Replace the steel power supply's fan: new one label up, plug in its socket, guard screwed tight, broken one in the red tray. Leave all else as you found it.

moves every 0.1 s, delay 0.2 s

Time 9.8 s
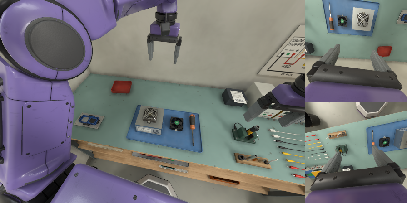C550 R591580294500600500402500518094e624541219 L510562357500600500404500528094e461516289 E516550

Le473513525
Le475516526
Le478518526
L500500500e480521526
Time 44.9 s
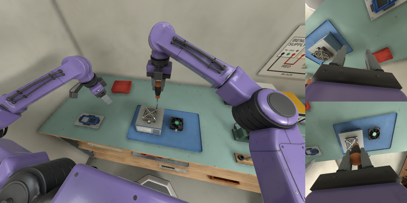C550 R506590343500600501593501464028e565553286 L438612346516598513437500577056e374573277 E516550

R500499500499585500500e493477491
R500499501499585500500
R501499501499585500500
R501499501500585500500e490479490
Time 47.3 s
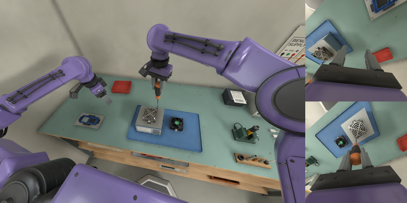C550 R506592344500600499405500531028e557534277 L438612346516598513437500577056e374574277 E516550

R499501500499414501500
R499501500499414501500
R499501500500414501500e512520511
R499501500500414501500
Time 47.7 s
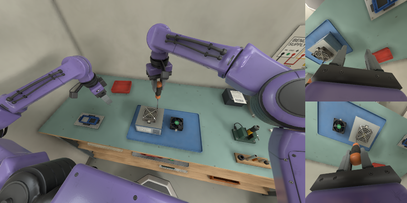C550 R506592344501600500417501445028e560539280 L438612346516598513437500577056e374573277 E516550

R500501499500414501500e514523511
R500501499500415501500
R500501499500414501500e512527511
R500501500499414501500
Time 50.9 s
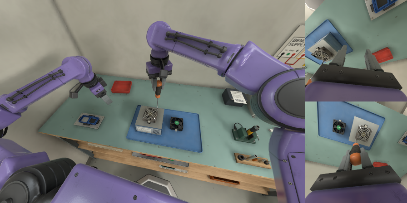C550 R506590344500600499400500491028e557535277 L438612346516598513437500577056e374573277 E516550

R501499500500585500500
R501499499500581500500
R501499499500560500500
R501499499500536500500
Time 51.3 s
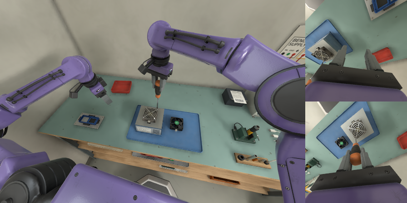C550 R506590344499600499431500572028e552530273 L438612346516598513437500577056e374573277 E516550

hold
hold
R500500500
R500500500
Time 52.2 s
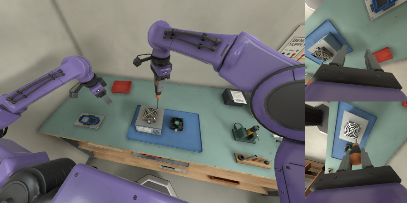C550 R506590344499600499466500594028e550529272 L438612346516598513437500577056e374573277 E516550

R499502500500431500500e518512512
R500501500500421501500
R500501500499417501500
R500501500499415501500e517518513
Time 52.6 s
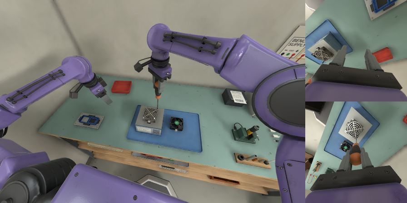C550 R506592344500600500427500568028e554532275 L438612346516598514437500577056e374573277 E516550

R499501500499415501500
R499501500500415501500
R499501500500415501500e515521513
R499501500500415501500
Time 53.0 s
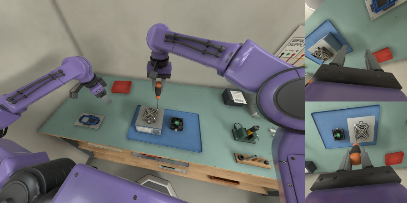C550 R506592344501600499401501487028e558536278 L438612346516598513437500577056e374574277 E516550

R499501500500415501500
R500501500499415501500e513523512
R500501500499415501500
R500501499500414501500e513525511
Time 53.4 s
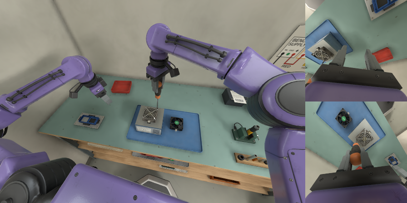C550 R506592344502600500448501414028e562542282 L438612346516598513437500577056e374573277 E516550

R500501499500414501500
R500501499500415501500e509528510
R500501500499415501500
R500502500499415501500
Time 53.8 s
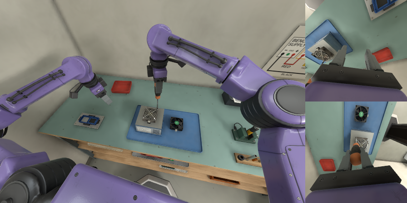C550 R506592343501600501535500406028e565549285 L438612346516598513437500577056e374574277 E516550

R500502500499415501500e503530508
R501502499500415501500
R501502499499414501500e501532506
R501501500499418501500
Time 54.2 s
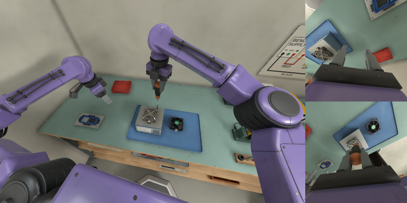C550 R506592343501600501595499468028e566557287 L438612346516598513437500577056e374573277 E516550

R500498500499439501500
R500495500499468501500e497500501
R500494499499509501500e502488497
R499494499500544501500e503478495
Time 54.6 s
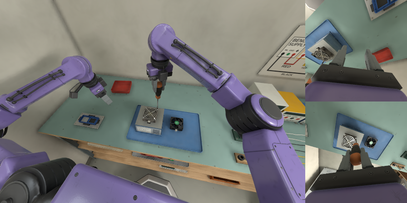C550 R506591343500600501589500545028e565563288 L438612346516598513437500577056e374573277 E516550

R500496499500568500500e504474493
R500498500500579500500e502473493
R500499500500583500500
R500500501500584500500e498473492
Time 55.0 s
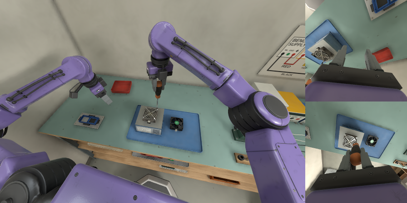C550 R506590343500600501600500506028e566556287 L438612346516598513437500577056e374573277 E516550

R500499500500585500500
R500499500500585500500e494476491
R500499500500585500500
R500499501500585500500
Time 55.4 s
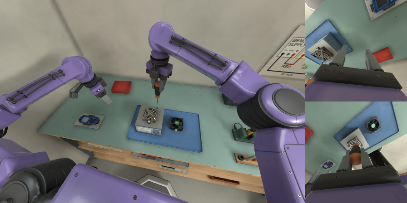C550 R506590343500600501568500427028e565548284 L438612346516598513437500577056e374573277 E516550

R500499501500585500500e489479491
R500499501500585500500
R501499501499585500500e490485492
R501499501499585500500
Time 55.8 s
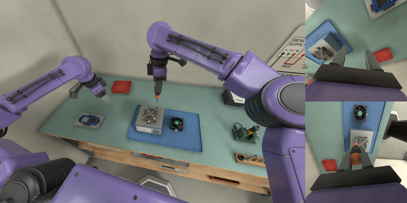C550 R506590343501600500485500401028e562541281 L438612346516598513437500577056e374573277 E516550

R501499501500585500500e489485491
R501499500500584500500
R501499500500584500500
R501499500500585500500e486484488
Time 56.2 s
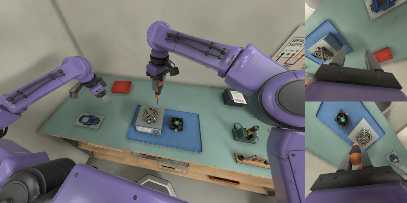C550 R506590344500600499414500450028e558536278 L438612346516598513437500577056e374573277 E516550

R501499500500585500500
R501499500500585500500
R501499500500584500500e485488488
R501500499500580500500e491492492
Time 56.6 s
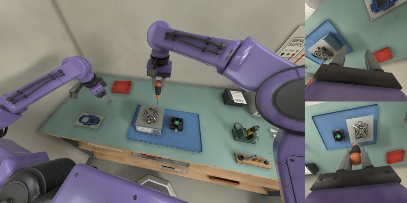C550 R506590344500600499407500536028e553531275 L438612346516598513437500577056e374573277 E516550

R501503499500560500500
R501506499500532500500e504501502
R501506500500491500500e510506507
R500504501500456500500e514511511
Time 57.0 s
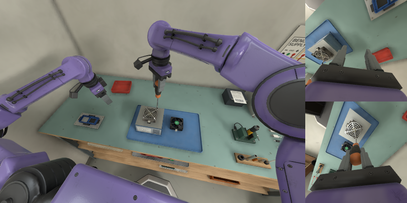C550 R506590343499600499459500591028e551529273 L438612346516598513437500577056e374573277 E516550

R499502500500432500500e516514513
R499501500500421500500
R500501500500417501500
R500501501499415501500e515519513
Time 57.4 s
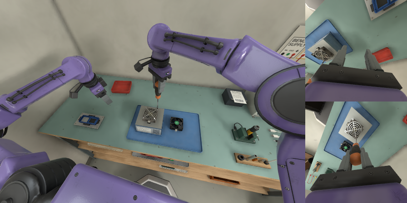C550 R506592344500600500427500568028e555533276 L438612346516598514437500577056e374574277 E516550

R500501501499415501500
R499501501499414501500
R499501500500415501500
R499501499500414501500
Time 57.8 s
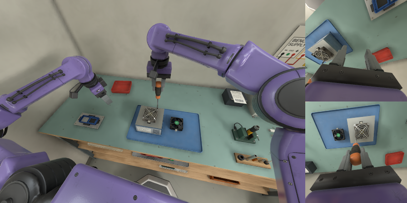C550 R506592344501600499401501487028e559538279 L438612346516598513437500577056e374574277 E516550

R499501499500414501500e513520510
R499501499500414501500
R500502500500415501500e512525511
R500502500500415501500
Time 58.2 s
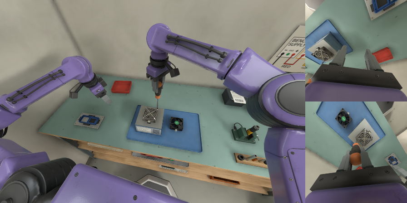C550 R506592344502600500448501414028e562543282 L438612346516598514437500577056e374573277 E516550

R500502499500415501500e509527511
R500502499500415501500
R500502500499414501500e505529510
R500502500499414501500
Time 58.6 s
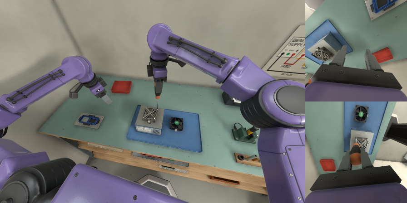C550 R506591343501600501534500406028e565550285 L438612346516598513437500577056e374573277 E516550

R500502500499414501500e502531508
R500502499500415501500
R500502499500415501500e499531507
R501502500499415501500
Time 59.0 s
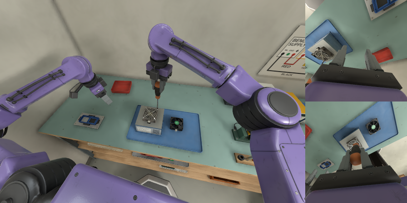C550 R506591343501600501595500468028e565558287 L438612346516598513437500577056e374573277 E516550

R501502500499415501500e497516504
R501502501499419501500e498509502
R500502500499439501500
hold
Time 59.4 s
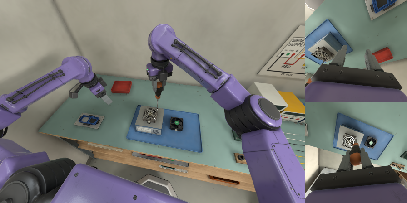C550 R506592343500600501585500553028e565564289 L438612346516598513437500577056e374574277 E516550

hold
hold
hold
hold
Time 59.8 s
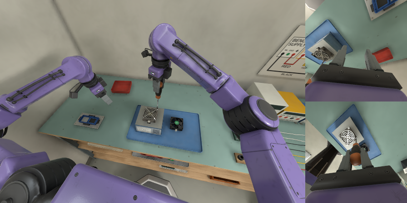C550 R507591343499600501556500583028e565564289 L438612346516598513437500577056e374573277 E516550

R500497500499499501500
R499492499499503501500e500487498
R499490499499522501500
R498490498500545500500
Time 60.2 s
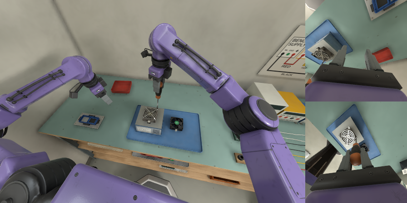C550 R507591343499600500556501583028e565564288 L438612346516598513437500577056e374573277 E516550

R496493497500564500500
R495495496500574500500e501471492
R493496495500577500500e498473492
R492496494500578500500e496473491
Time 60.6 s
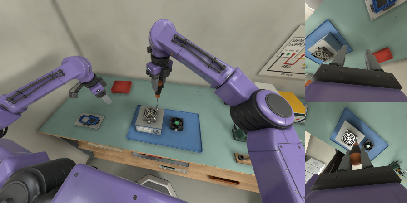C550 R505589343499600500590501543028e565555287 L438612346516598513437500577056e374573277 E516550

R490497493500578500500e493473491
R488497491500579500500e490472490
R487497491500579500500e488473489
R486498490500579500500e485473488
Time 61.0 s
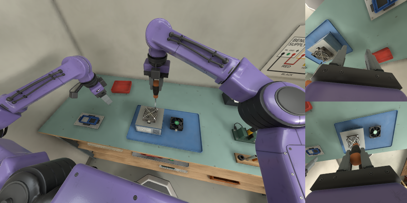C550 R503588341500600501593501463028e564547284 L438612346516598513437500577056e374573277 E516550

R485498490500579500500e484476487
R484499489499579500500e482479488
R484499489499579500500e482480487
R484499489500578500500e480479486
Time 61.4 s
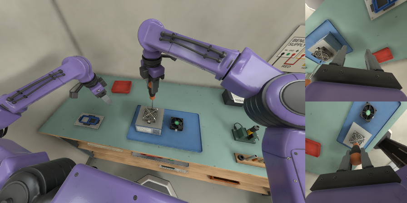C550 R498587338501600501535501406028e559539280 L438612346516598513437500577056e374573277 E516550

R484500489500578500500e479479485
R484500489500578500500e478480484
R485501489500579500500e481485486
R486501490500579500500e486492491
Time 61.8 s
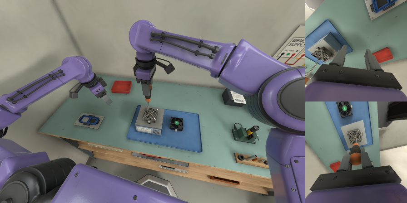C550 R493588334501600500455500411028e553533276 L438612346516598513437500577056e374573277 E516550

R487502491500579500500e492498496
R489502492500579501500e498503502
R490502493499578501500e499503502
R492503494499578501500e499502502
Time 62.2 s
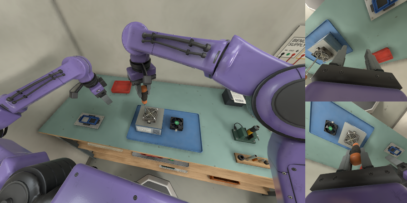C550 R489588331501600499404501474028e549531274 L438612346516598513437500577056e374573277 E516550

R493502495499578500500e500503502
R495503496499575500500e500502502
R497502497500556500500e501501501
R499501499500534500500
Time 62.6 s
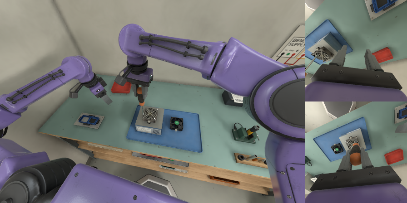C550 R486589330500600498415500552028e549532274 L438612346516598513437500577056e374573277 E516550

hold
hold
hold
hold
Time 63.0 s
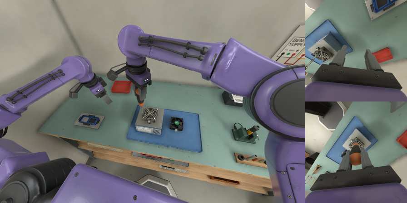C550 R486589330499600499434500575028e549532274 L438612346516598513437500577056e374573277 E516550

R501503500
R502506500
R502510500
R502510500500496500500
R501508500501475500500
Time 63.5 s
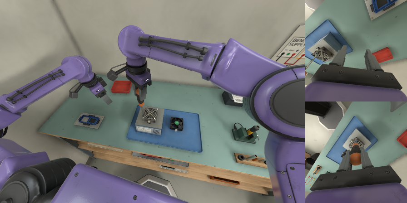C550 R486590330499600499434500575028e549532274 L438612346516598513437500577056e374573277 E516550

R500504500501451500500e509514512
R500502500500431500500e511520516
R500502501500421500500
R500502501499417500500e510526517
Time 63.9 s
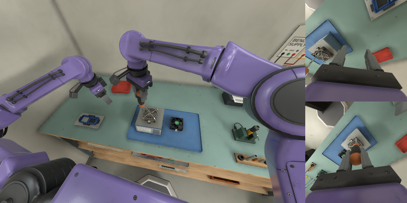C550 R486592330500600500416500554028e552535277 L438612346516598514437500577056e374573277 E516550

R500501501500415500500
R500501500500415500500e508529515
R500501500500415500500
R500501500500415500500e506531514
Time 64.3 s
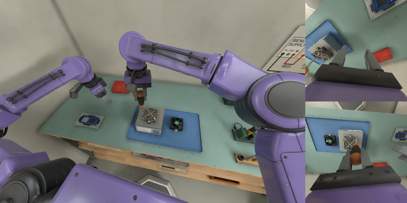C550 R486593330501600499404500471028e554542282 L438612346516598513437500577056e374574277 E516550

R499501501500415501500
R499501500500415501500e503532512
R499501500500415501500
R499501500500415501500e500533509
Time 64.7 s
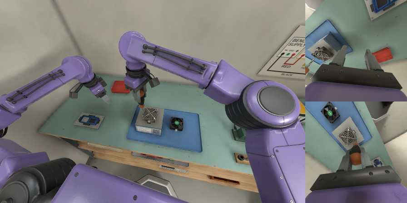C550 R486593330501600500463500407028e555551285 L438612346516598514437500577056e374573277 E516550

R499501500500415501500
R500501500500415501500e502525505
R500501499500415502500e502517504
R500501499500415502500e504511502
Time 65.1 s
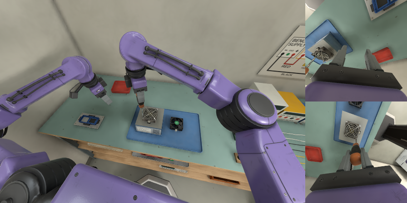C550 R486592330501600500549500413028e555559288 L438612346516598513437500577056e374573277 E516550

R500501499500415501500e503507501
R499501499500415501500e502504501
R499501499500414501500e504502500
R500501499500414501500e502501501
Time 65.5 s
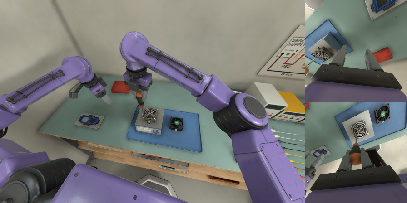C550 R486592330500600501599500483028e555561288 L438612346516598513437500577056e374574277 E516550

R500501499500419501500e504501500
R500501499499440501500
R500501499499464501500
hold
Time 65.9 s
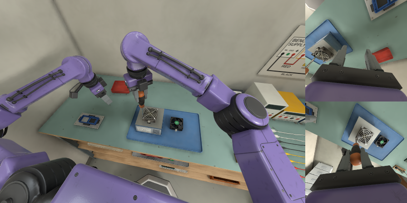C550 R486592330499600501576500565028e556562288 L438612346516598513437500577056e374573277 E516550

R499501499
hold
hold
R499498499
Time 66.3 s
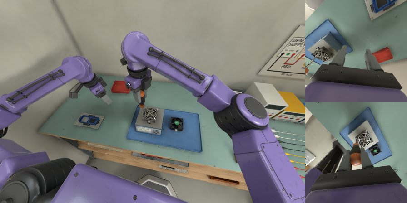C550 R487592330499600501560500580028e556562288 L438612346516598513437500577056e374573277 E516550

R498494499499505500500
R498493499499525500500
R498494499499549500500
R499497500500569500500e502471493
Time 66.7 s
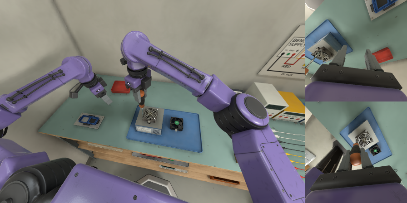C550 R486591329499600500564501577028e556560288 L438612346516598513437500577056e374573277 E516550

R500498501500580500500
R500499501500584500500e501471490
R500499501500585500500
R500499501500585500500e496472488
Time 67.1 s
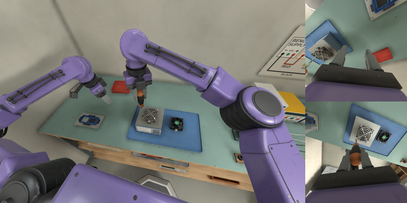C550 R486591329499600500599501512028e556551285 L438612346516598513437500577056e374573277 E516550

R500499501500584500500
R501499501500584500500e492474487
R501499501500585500500
R501499501499585500500
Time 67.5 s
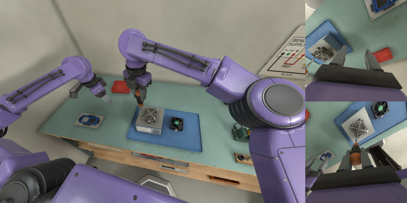C550 R486591330500600501572501430028e555542282 L438612346516598513437500577056e374573277 E516550

R501499501499585500500e487477485
R502499501499585500500
R502499500500585500500e490483488
R502499500500585499500e493489492
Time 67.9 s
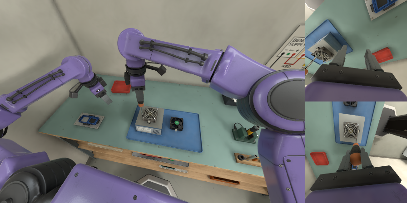C550 R486591330500600500490500400028e551535277 L438612346516598513437500577056e374573277 E516550

R501499500500585500500e496495496
R501500500499584500500e498497498
R501500500499584500500e499498498
R501500499499584500500e500498499
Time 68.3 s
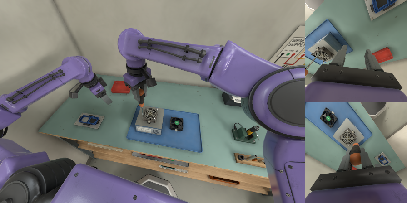C550 R486591330500600500416500446028e549532275 L438612346516598513437500577056e374573277 E516550

R501500499500585500500e501499499
R501499498500585500500e502499499
R501500499500581500500e502499499
R500503499500560500500e503501501
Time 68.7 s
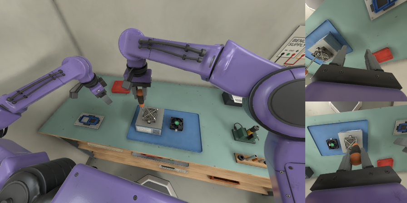C550 R487591330500600499405500531028e549532274 L438612346516598513437500577056e374573277 E516550

R500506499500532500500
R500506500500491500500e507510509
R500504500500456500500e510516513
R500502501500432500500e512522516
